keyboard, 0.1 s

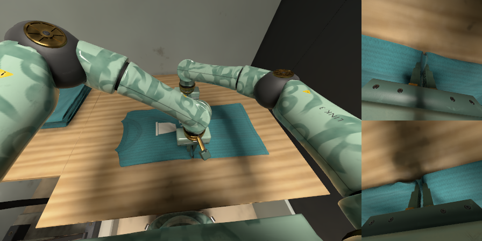R 26 456 437, -1 100 0, 100 1 7, 7. L 41 457 214, 0 100 1, -100 0 -9, 8. Base. Head -5 52. Camera 483, 0 79 62, 100 0 0

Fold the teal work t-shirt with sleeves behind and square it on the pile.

R> a3 r8 x1 L> a4 r8 s1 x2
